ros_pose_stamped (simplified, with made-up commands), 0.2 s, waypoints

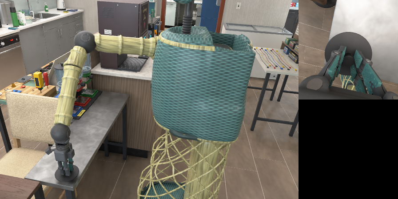R 594 273 44, -1 0 -100, -10 -100 0, 24. Base. Camera 126 1157 952, 6 -88 -46, -99 -10 4
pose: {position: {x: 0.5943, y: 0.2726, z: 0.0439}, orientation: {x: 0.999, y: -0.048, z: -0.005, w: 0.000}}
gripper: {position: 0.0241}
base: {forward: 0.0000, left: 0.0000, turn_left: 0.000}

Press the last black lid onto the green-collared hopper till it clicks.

pose: {position: {x: 0.5968, y: 0.2486, z: 0.0775}, orientation: {x: 0.999, y: -0.048, z: -0.006, w: 0.001}}
gripper: {position: 0.0000}
